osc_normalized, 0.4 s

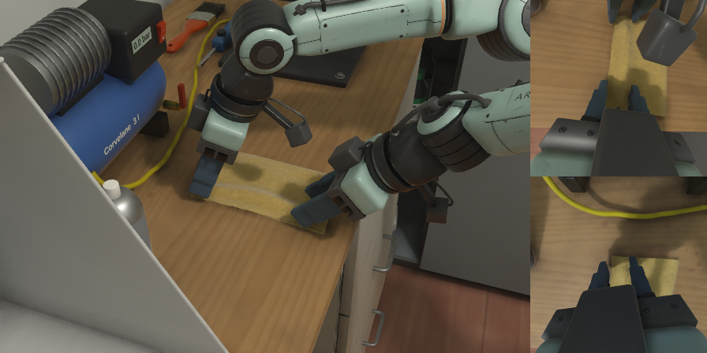R 578 -149 30, 37 0 -93, 0 -100 0, 35. L 432 -114 26, 67 -22 -71, -30 -95 1, 36. Camera 404 461 541, 12 -77 -63, -99 -13 -2

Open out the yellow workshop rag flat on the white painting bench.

[0.000, 0.000, 0.000, 0.000, 0.000, 0.000, 0.26, -0.005, -0.002, -0.028, 0.006, 0.000, 0.009, 0.23]
